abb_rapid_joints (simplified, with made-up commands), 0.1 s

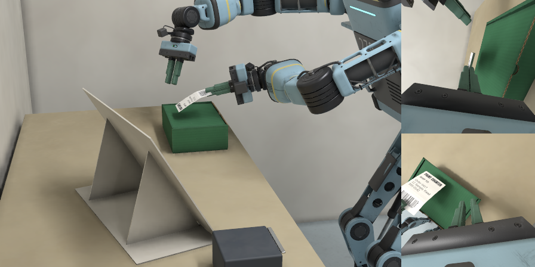R joints 108 43 -91 70 98 -61 -24, 661 -276 162, 29 32 -90, 75 -66 0, 13. L joints 84 -3 -94 86 -15 -78 3, 562 -143 154, 95 -20 -24, -24 1 -97, 0. Torso joints 443. Base. Camera 897 1684 671, -16 -93 -33, -99 17 -1
T_ROB_R: MoveAbsJ [107.5,43.0,-90.6,70.1,98.1,-61.3,-24.3], v10, fine, tool0;
T_ROB_R: g_MoveTo 12.8;
T_ROB_L: MoveAbsJ [83.8,-3.1,-93.8,85.8,-15.1,-78.3,3.4], v10, fine, tool0;
T_ROB_L: g_MoveTo 0.3;
Set_torso [443.2];
Set_base [0.0,0.0,0.0];

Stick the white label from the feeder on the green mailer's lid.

T_ROB_R: MoveAbsJ [107.4,42.9,-90.7,70.0,98.1,-61.2,-24.4], v20, fine, tool0;
T_ROB_L: MoveAbsJ [82.8,-10.1,-94.2,76.1,-15.6,-75.8,4.6], v400, fine, tool0;
Set_base [0.1,-0.2,0.0];
